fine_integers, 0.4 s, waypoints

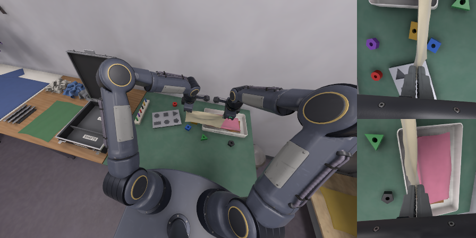R 532 -149 998, 21 1 -98, 98 1 21, 2. L 531 70 996, 20 1 -98, -98 -1 -20, 2. Base. Head 14 54. Camera 44 18 1577, 56 14 -81, 24 -97 0
53206,-14857,99801,21023,21258,2296,245,53063,6959,99582,-21294,20980,-2086,245,0,0,0,2425,9480

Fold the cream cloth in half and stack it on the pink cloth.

57726,-20467,99910,21209,21378,1850,85,57456,1272,99648,-21274,20930,-2162,238,9,5,0,2437,9462
